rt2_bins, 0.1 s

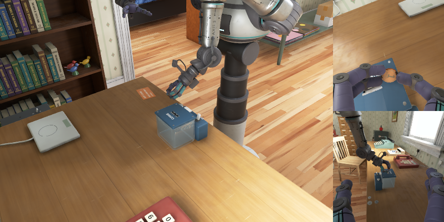R 313 -213 301, 24 97 -7, 96 -23 16, 83, tips 0 -50 96, 8 49 97, -8 49 97. L 407 98 140, 80 -16 -58, -37 -90 -25, 13, tips 0 14 84, 8 -9 85, -8 -11 85. Camera 805 692 590, -45 -68 -58, -82 58 -5

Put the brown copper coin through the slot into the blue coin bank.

0 128 128 128 128 128 128 0 128 128 128 128 128 128 128 128 128 128 133 126 123 118 134 255 128 128 128 128 128 128 128 128 128
